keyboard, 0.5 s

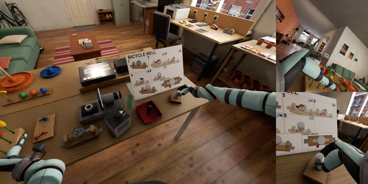R 272 524 495, -58 80 15, 25 0 97, 22, tips 13 20 104, 18 56 105, 3 55 105. L -435 382 132, -60 9 80, 78 29 55, 81, tips 13 10 103, 18 -89 104, 3 -89 105. Base. Head -6 38. Camera 592, 1 72 69, 100 -1 0

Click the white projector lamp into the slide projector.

R> a35 r57 s8 q2 x15 thumb 0 2 0 index 0 -1 0 middle 0 -1 0
